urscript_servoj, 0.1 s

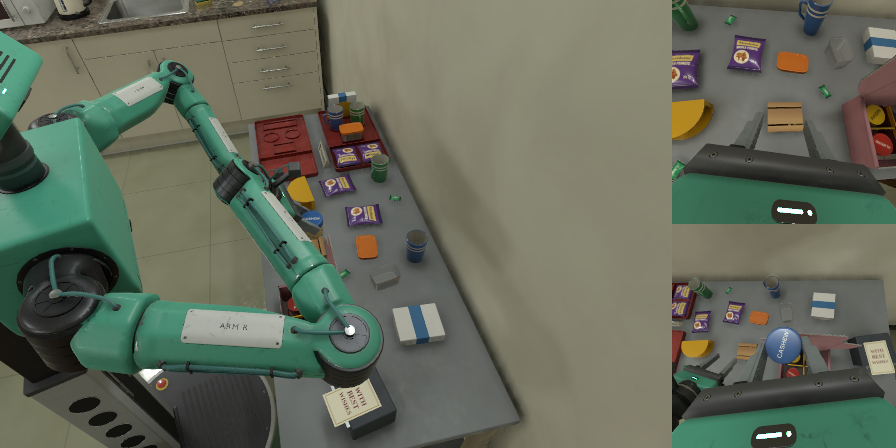R joints 81 32 -80 132 50 -104 -86, 506 -81 365, 61 -2 -79, -3 -100 -1, 50. L joints 79 47 -116 122 21 -52 -100, 537 151 143, 58 -25 -77, -42 -91 -2, 59. Torso joints 761. Base. Camera 308 -707 1045, 27 63 -73, 90 -44 -5
servoj([1.4187, 0.5510, -1.3892, 2.3094, 0.8716, -1.8201, -1.5043]) # right
rq_move(138) # right
servoj([1.3867, 0.8290, -2.0215, 2.1355, 0.3607, -0.9121, -1.7530]) # left
rq_move(117) # left
set_torso([0.761])
set_base([0.000, 0.000, 0.0000])

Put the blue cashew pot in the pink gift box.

servoj([1.3949, 0.5766, -1.5311, 2.3568, 0.7857, -1.7899, -1.3751]) # right
rq_move(147) # right
servoj([1.3875, 0.8283, -2.0214, 2.1348, 0.3625, -0.9123, -1.7537]) # left
set_base([0.000, 0.000, 0.0004])
